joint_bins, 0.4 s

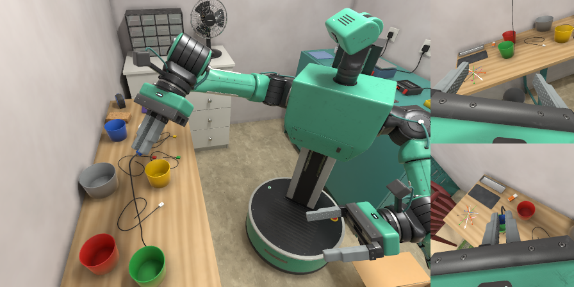R joints 109 40 -73 83 -114 85 42, 757 -273 381, 76 -3 -64, -4 -100 1, 11. L joints 52 29 -23 112 -109 65 -27, 641 91 233, 53 -80 -27, -83 -42 -38, 110. Torso joints 498. Camera 974 48 693, -64 -42 -65, -55 83 0

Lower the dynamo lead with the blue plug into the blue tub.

152 107 135 85 136 143 103 0 128 128 128 128 128 128 128 255 128
